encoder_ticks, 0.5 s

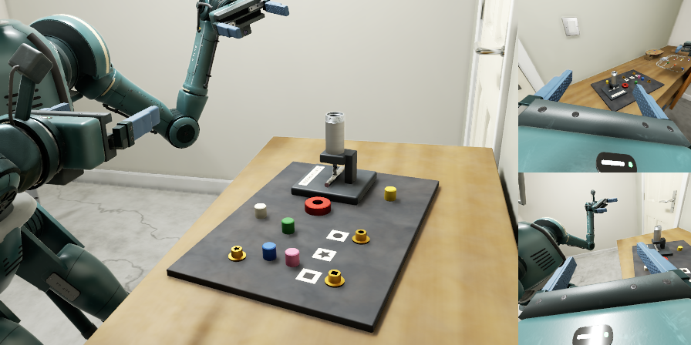R joints 15 45 21 120 -48 81 -38, 346 -222 224, 10 99 -4, 100 -10 -2, 110. L joints 34 30 29 118 -91 89 -34, 452 294 269, 66 -75 -8, -73 -63 -27, 110. Torso joints 291. Base. Camera 631 -758 380, -17 91 -39, 98 16 -6
2214,2556,2287,3408,1504,2971,1611,110,2435,2389,2383,3386,1018,3063,1663,110,291,0,0,2048

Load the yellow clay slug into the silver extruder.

2415,2545,2051,3293,1458,2928,1634,110,2437,2391,2383,3385,1018,3063,1664,110,290,0,0,2048
